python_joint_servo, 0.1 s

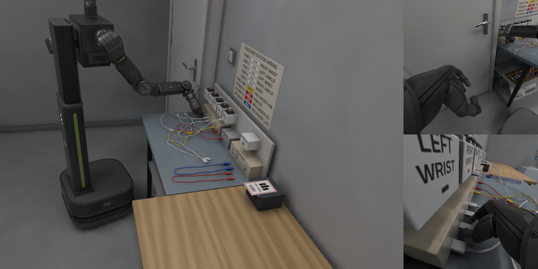R joints 30 2 -2 58 -46 -78 129, 600 -349 27, 50 -22 -84, -36 -93 3, 3, tips 15 29 104, 13 51 105, 5 38 52, -8 36 47, -19 35 42. L joints -49 39 44 131 93 -69 -8, 272 317 180, -14 -51 -85, -97 26 0, 15, tips 14 -20 90, 14 -58 91, 6 -37 62, -8 -34 56, -18 -33 50. Torso joints 781. Base. Camera -401 -1718 843, 52 70 -49, 83 -54 10
right.servo_j([0.516, 0.034, -0.037, 1.009, -0.807, -1.365, 2.260])
right.gripper.move(0.003)
right.move_thumb(0.015, 0.029, 0.104)
right.move_index(0.013, 0.051, 0.105)
right.move_middle(0.005, 0.038, 0.052)
right.move_ring(-0.008, 0.036, 0.047)
right.move_little(-0.019, 0.035, 0.042)
left.servo_j([-0.848, 0.678, 0.773, 2.291, 1.627, -1.197, -0.145])
left.gripper.move(0.015)
left.move_thumb(0.014, -0.020, 0.090)
left.move_index(0.014, -0.058, 0.091)
left.move_middle(0.006, -0.037, 0.062)
left.move_ring(-0.008, -0.034, 0.056)
left.move_little(-0.018, -0.033, 0.050)
torso.move(0.781)
base.move(0.000, 0.000, 0.000)

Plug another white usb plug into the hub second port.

right.servo_j([0.515, 0.035, -0.036, 1.009, -0.807, -1.364, 2.260])
right.gripper.move(0.000)
right.move_thumb(0.018, 0.043, 0.099)
right.move_index(0.015, 0.036, 0.100)
right.move_ring(-0.009, 0.036, 0.047)
left.servo_j([-0.849, 0.677, 0.773, 2.292, 1.626, -1.196, -0.145])
left.move_thumb(0.015, -0.020, 0.090)
left.move_index(0.014, -0.059, 0.092)
left.move_middle(0.006, -0.037, 0.061)
